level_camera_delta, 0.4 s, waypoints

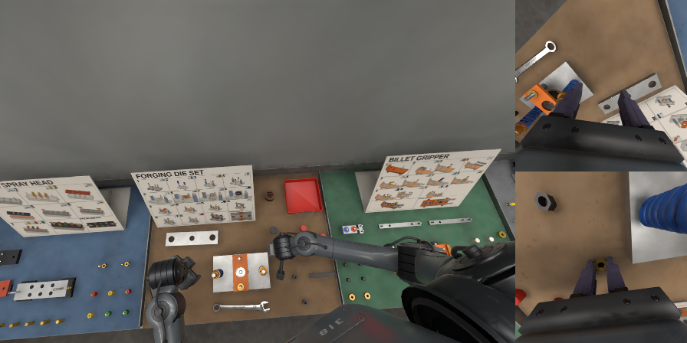R 88 981 38, 0 100 0, -100 0 -7, 22. L -235 848 -35, 0 100 0, -75 0 66, 66. Base. Head -29 69. Camera 996, 0 93 36, 100 0 0

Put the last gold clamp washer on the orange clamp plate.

R465441492500500500478 L500500500 B500500500
